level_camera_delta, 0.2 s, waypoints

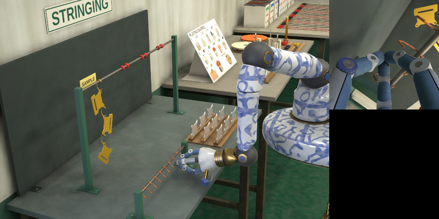R 27 803 1446, -86 31 41, -29 -95 12, 0, tips 0 -8 147, 8 4 147, -7 4 147. Base. Camera 855, -1 38 92, 100 4 0

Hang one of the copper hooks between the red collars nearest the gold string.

R501492499500500500501t500502499i497499498m503499498 B500500500
